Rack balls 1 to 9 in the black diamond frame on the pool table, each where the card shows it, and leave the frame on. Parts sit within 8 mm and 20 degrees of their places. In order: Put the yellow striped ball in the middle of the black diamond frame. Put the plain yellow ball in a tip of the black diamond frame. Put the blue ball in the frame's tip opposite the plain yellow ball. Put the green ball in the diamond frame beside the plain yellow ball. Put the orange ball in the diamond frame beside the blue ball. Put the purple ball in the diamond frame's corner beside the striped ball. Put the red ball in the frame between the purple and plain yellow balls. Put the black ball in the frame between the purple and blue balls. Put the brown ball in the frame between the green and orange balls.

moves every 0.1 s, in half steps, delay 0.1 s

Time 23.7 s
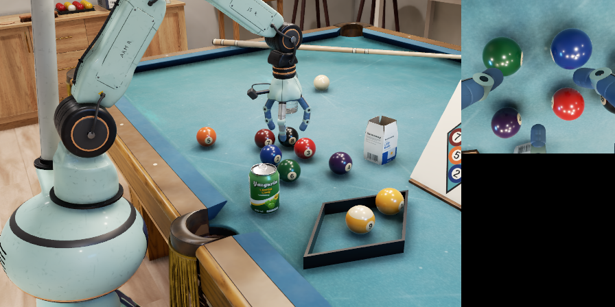C525 R529636572500600500526500597080t500452647i541524646m459524646e464526538

R458550547502510501500
R476548527502508501500
R490540511
R499522502
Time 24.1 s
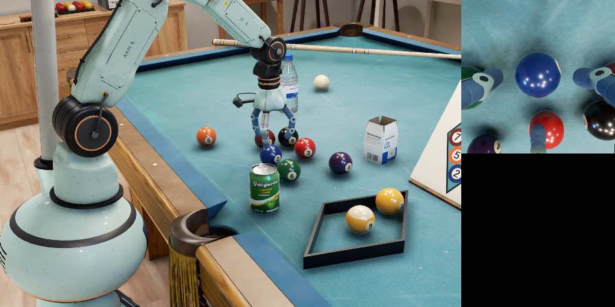C525 R521646581500600500533500595080t500452647i541524646m459524646e464528543

hold
hold
hold
R500516498t500505500i496497500m504497500
R501532496
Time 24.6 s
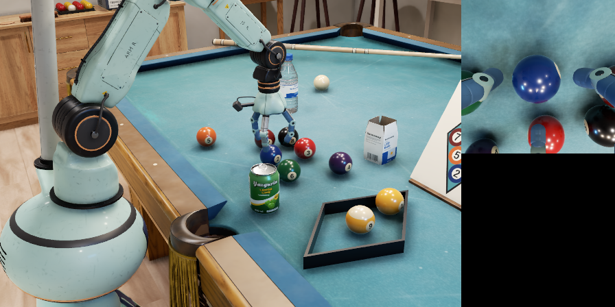C525 R521647581500600500533500595080t500452647i541524646m459524646e465529544

R501538498t500505500i496497500m504497500
R500534500t500505500i496498500m504498500
R500524500500500498500t500505500i496498500m504498500
R500514500t500505500i496498500m504498500
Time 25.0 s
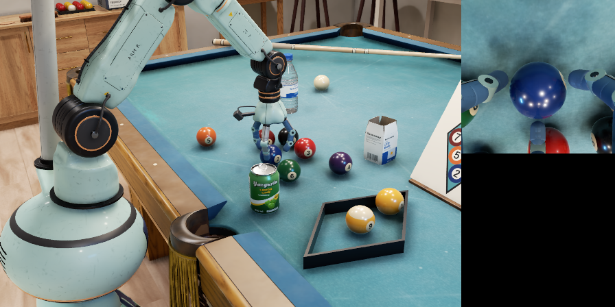C525 R521655580500600500533500595069t500458647i537521647m463521647e469532546

R500508498t500505500i496498500m504498500
Rt500500499i499500500m504498500
Rt500499500m501499500
Rt500508498i491494498m508495498
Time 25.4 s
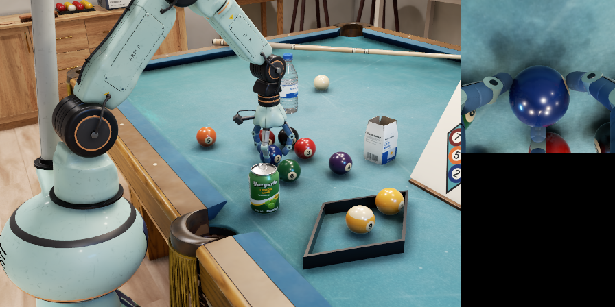C525 R521657580500600500532500595062t500462647i534520647m467519647e469532546

Rt500516496i482489494m517490494
Rt500521494i475485491m524487491
R500498502
R500486502m523487491
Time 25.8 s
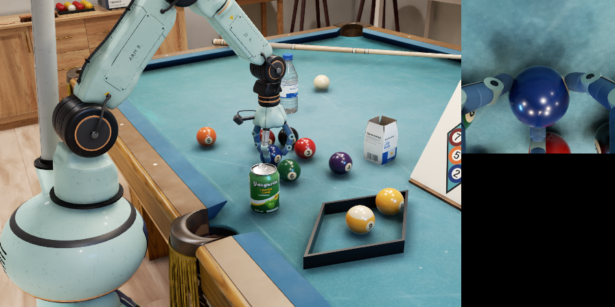C525 R521657580500600500532500595058t500464646i533519646m468518646e469532546

R500470500
R499450496500502502500
R502430491500504502500
R505416478500506500500
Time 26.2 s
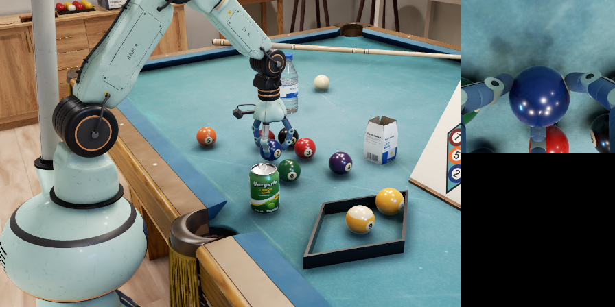C525 R521651580500600500533500594058t500464646i533519646m469518646e467530545

R507414461500508500500
R510424442498510500500
R517436426498512500500
R520454413500512500500
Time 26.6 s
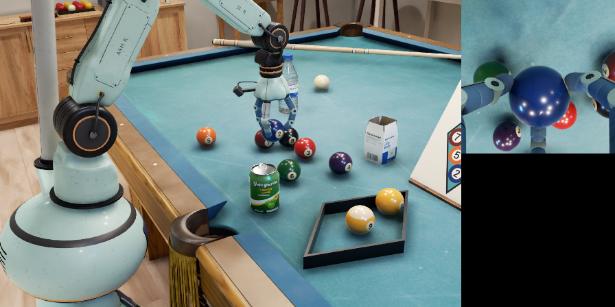C525 R523633572500600500539500592058t500464646i533519646m469518646e459522537

R519470403500512500500
R520484398498512500500
R522492398498514500500
R522498396498514500500
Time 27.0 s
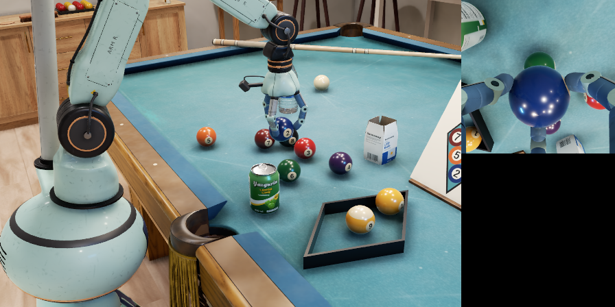C525 R527626551500600500547500588058t500464646i533519646m469518646e456519529

R522500398498512500500
R522500398498514500500
R522500398500514498500
R520500398500514498500
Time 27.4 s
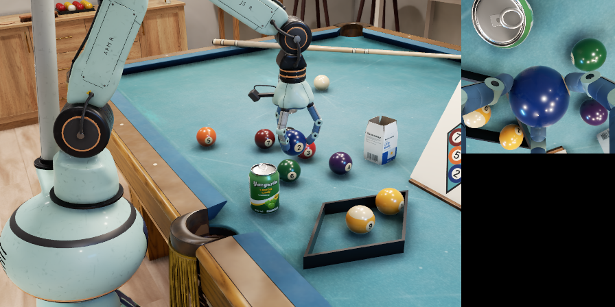C525 R532625528499600500556500583058t500464646i533519646m469518646e458519522

R520498398498514500500
R522500398498512500500
R522504398498512500500
R520508398498512500500
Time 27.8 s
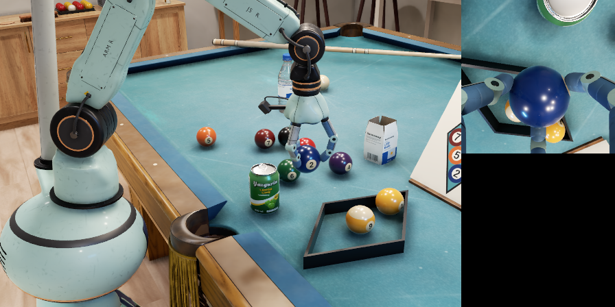C525 R537626506500600501564500577058t500464646i533519646m469518646e462521515

R521518400498512499500
R520534406498512499500
R519548417498512500500
R512560439500510500500
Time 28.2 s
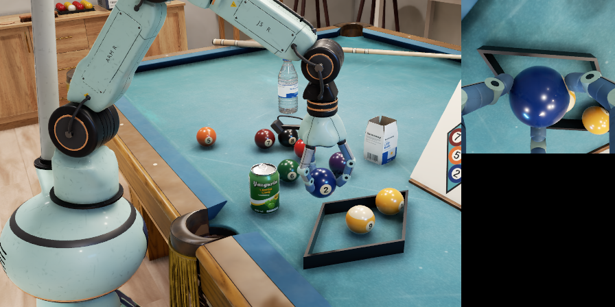C525 R542630484500600500571500570058t500464646i533519646m469518646e469526507

R507566461500508498500
R504556483
R503538495
R500520500
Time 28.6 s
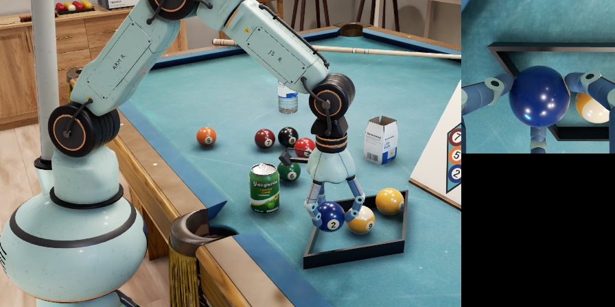C525 R544644474500600501575500566058t500464646i533519646m469518646e477532501

hold
R498500500500502500500
R500498500
hold
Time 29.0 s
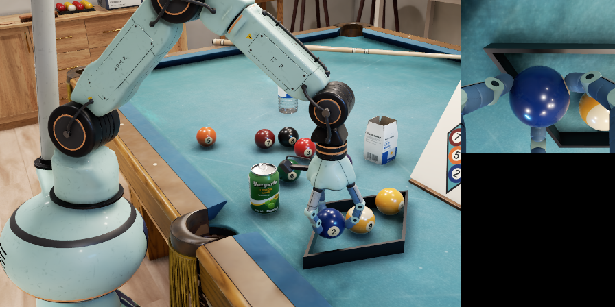C525 R544646474500600500576500565058t500464646i533519646m469518646e478533500

R500502500
R498514500
R496528499
R498534499i477484491
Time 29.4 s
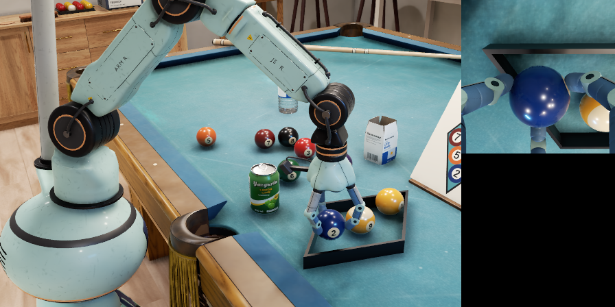C525 R544648474500600500576500565058t500464646i533519646m469518646e479534500

R500532500
R500524500
R500516500
R500510500498500500500
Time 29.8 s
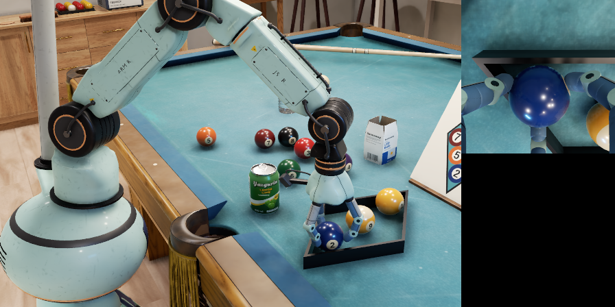C525 R544655474500600500576500565058t500464646i533519646m469518646e482537499

R500506500
hold
hold
hold
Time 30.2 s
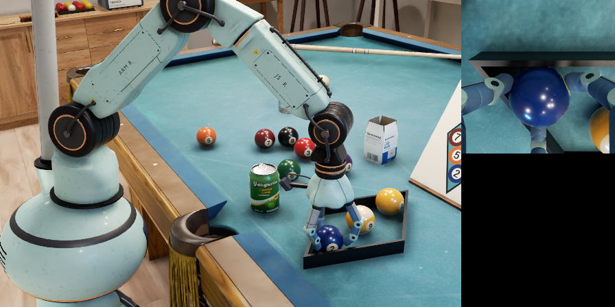C525 R544657474500600499576501565058t500464646i533519646m469518646e482538499

Rt500510498i487492497m511493497
R500496500t500501500i499500500m501500500
R500488500502500500500t500498500i502501500m498501500
R500478500t500496500i503502500m497502500
R499462502t500490500i508504500m491505500
R498446507i506504500
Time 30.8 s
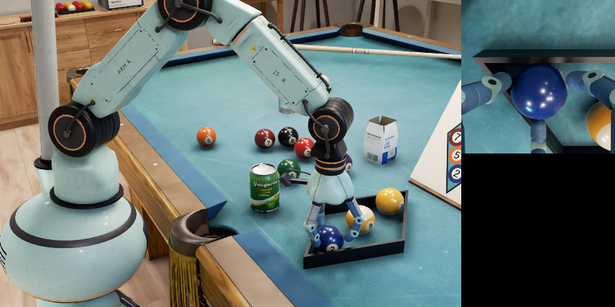C525 R544653474500600500576500565065t500460647i536521647m466520646e481537499

R498432517500502500500m494503500
R497424530500506500500i501501500
R492426551500506500500
R489436571500506500500
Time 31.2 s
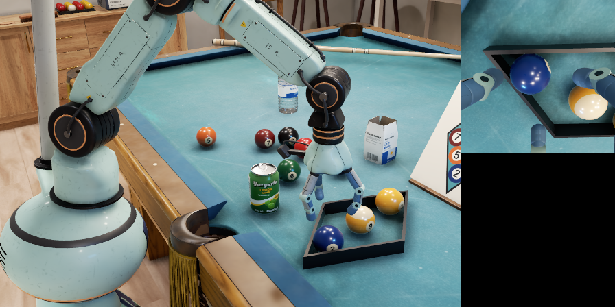C525 R543638479500600500578500563079t500453647i541524647m459524647e474530503

R486452586502508500500
R488470594502510500500
R487484600500508502500
R486492602500508502500
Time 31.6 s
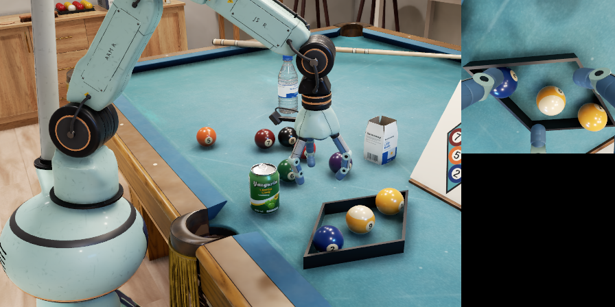C525 R540628498501600500581499558079t500452647i541524647m459524646e466523512

R484498603502510500500
R485500600502510500500
R485500600502508501500
R486504602502508501500
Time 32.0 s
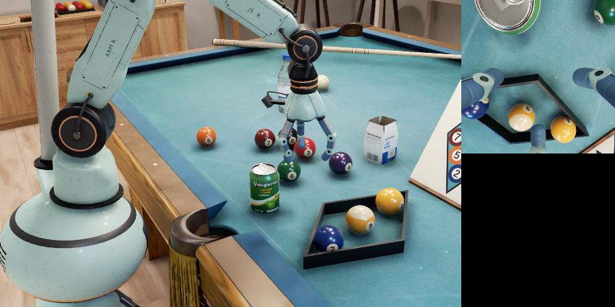C525 R537628521501600500585500552079t500452647i541524647m459524646e462521520

R486510602502508500500
R487518598502508500500
R486532594502508500500
R488546585502508500500
